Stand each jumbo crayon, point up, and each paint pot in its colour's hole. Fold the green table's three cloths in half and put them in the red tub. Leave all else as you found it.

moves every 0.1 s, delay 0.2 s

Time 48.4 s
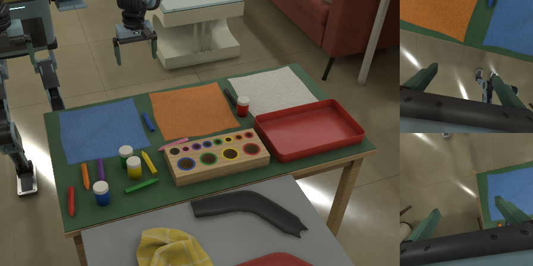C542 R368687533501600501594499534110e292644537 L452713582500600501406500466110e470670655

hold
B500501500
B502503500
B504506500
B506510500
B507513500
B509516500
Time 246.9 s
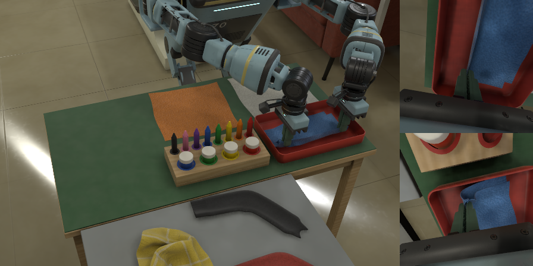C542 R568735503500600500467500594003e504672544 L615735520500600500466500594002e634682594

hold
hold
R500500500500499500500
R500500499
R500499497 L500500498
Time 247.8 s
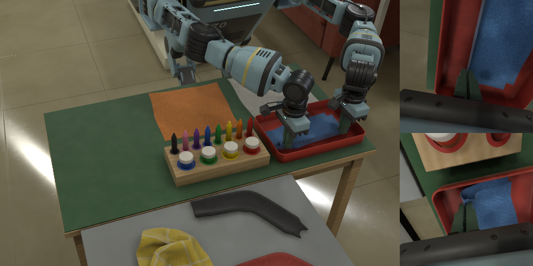C542 R569735501500600500466500594003e506673545 L615736519500600500466500594002e632682593

R500499497 L500499497
hold
hold
R500500499
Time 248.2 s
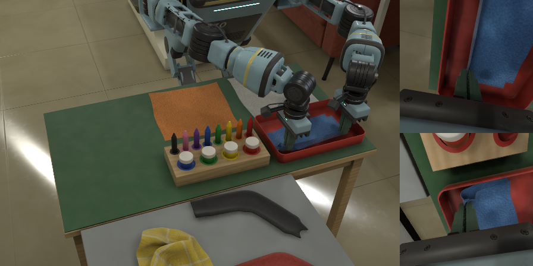C542 R569735499500600500466500594003e508674546 L615736517500600500466500594002e631681593

hold
hold
hold
R500500500500500500523 L500500500500500500524
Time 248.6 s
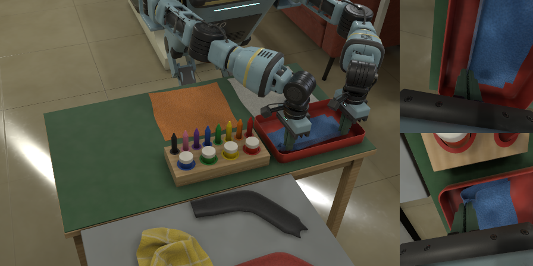C542 R569735499500600500466500594003e508674546 L615736517500600500466500594002e631681592

hold
hold
hold
hold
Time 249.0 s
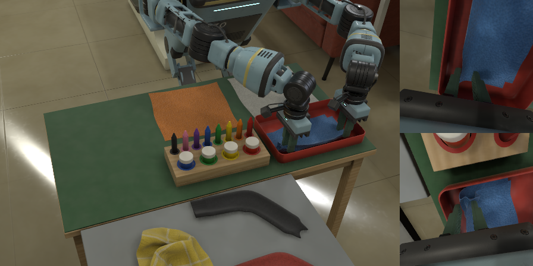C542 R569735499500600500466500594026e508674546 L615736517500600500466500594026e631681592

hold
R500492500 L500492500e501493500
R500483500500500501505 L501483501500500500505e502488500
R500475501 L501474502e502486500
R500470504500500500508 L500471503500500501508e503485503
